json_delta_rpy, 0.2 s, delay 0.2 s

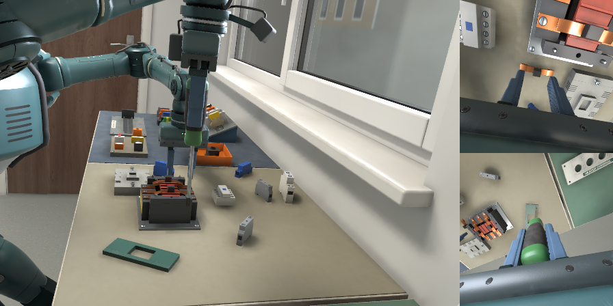R 436 -261 271, 0 1 -100, -14 -99 -1, 29. L 446 71 52, 0 0 -100, -100 -8 0, 38. Base. Camera 377 -850 402, 19 94 -29, 98 -16 12

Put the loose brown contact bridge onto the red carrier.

{"right": {"grip": 0.00}, "left": {"position": {"x": -0.3, "y": 0.5, "z": -11.0}, "rotation": {"roll": 0.0, "pitch": 0.0, "yaw": 0.2}, "grip": 0.22}}
